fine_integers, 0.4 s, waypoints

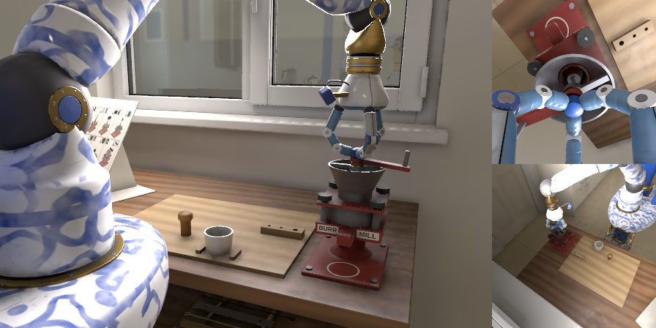R 504 -269 195, 0 0 -100, 86 51 0, 14, tips 0 -15 131, 13 7 131, -13 7 131. Camera -244 -387 352, 89 41 -23, 42 -91 0
50385,-26905,19535,15528,27279,41,1426,0,-1511,13116,1342,750,13106,-1316,699,13125

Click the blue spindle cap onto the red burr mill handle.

50372,-26912,19585,15532,27277,19,1828,0,-1821,13117,1542,892,13122,-1477,827,13138
